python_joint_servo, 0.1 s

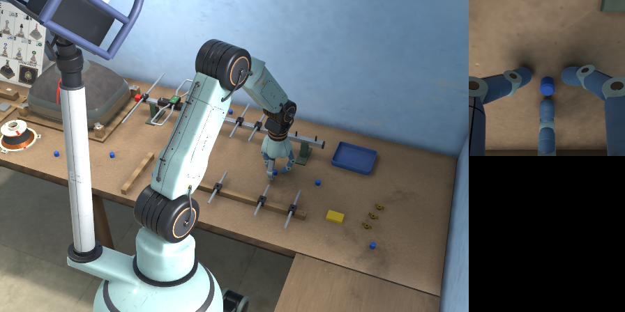R joints 17 22 111 6 36 98, 422 -130 735, 0 0 -100, -49 -87 0, 38, tips 0 -27 146, 23 13 146, -24 14 146. Torso joints 110. Base. Camera -751 -471 1915, 68 28 -68, 38 -92 0
arm.servo_j([0.289, 0.384, 1.929, 0.109, 0.620, 1.715])
arm.gripper.move(0.038)
arm.move_thumb(0.000, -0.027, 0.146)
arm.move_index(0.023, 0.013, 0.146)
arm.move_middle(-0.024, 0.014, 0.146)
torso.move(0.110)
base.move(0.000, 0.000, 0.000)

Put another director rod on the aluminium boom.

arm.servo_j([0.289, 0.375, 1.928, 0.107, 0.630, 1.716])
arm.move_middle(-0.024, 0.013, 0.146)
